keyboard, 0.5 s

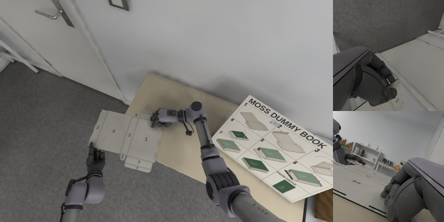R -64 783 229, -65 74 -16, -76 -63 18, 0, tips 21 44 80, 21 49 125, 5 44 74, -11 40 66, -27 38 60. L -358 792 131, -14 -12 98, 28 -96 -7, 9, tips 15 -34 124, 21 -57 125, 5 -58 125, -11 -40 66, -27 -37 59. Base. Head -8 69. Camera 792, 0 93 36, 100 0 0

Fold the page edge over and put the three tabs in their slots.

L> x9 thumb 0 -4 0 index 0 4 0 middle 0 3 -1
